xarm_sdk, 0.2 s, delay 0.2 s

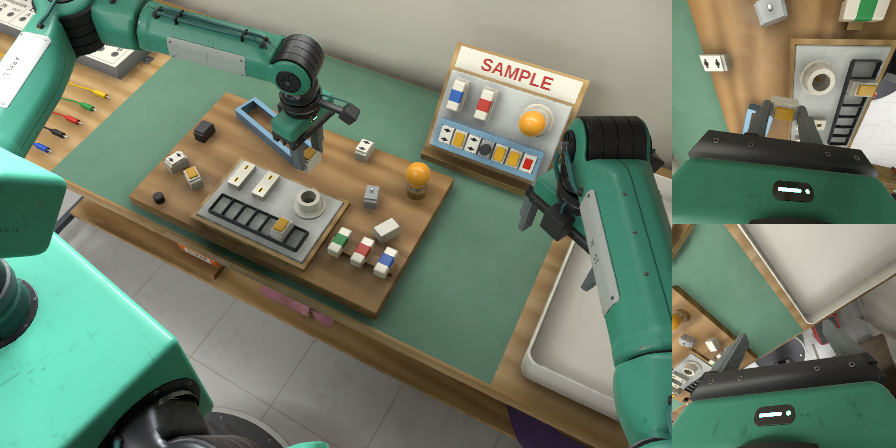R 603 -361 218, 0 1 -100, -28 -96 -1, 110. L 592 100 113, 1 0 -100, -100 -2 -1, 39. Camera 68 -448 942, 43 40 -81, 64 -77 -4
right.set_servo_cartesian([603.4, -360.9, 218.4, -179.7, 0.2, -16.1])
right.set_gripper_position(850)
left.set_servo_cartesian([591.8, 100.3, 113.5, -179.3, 0.2, -89.1])
left.set_gripper_position(300)

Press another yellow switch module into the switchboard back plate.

right.set_servo_cartesian([603.4, -360.9, 218.8, -179.7, 0.1, -16.1])
left.set_servo_cartesian([492.9, 87.9, 113.6, -179.6, 0.3, -81.2])
left.set_gripper_position(227)
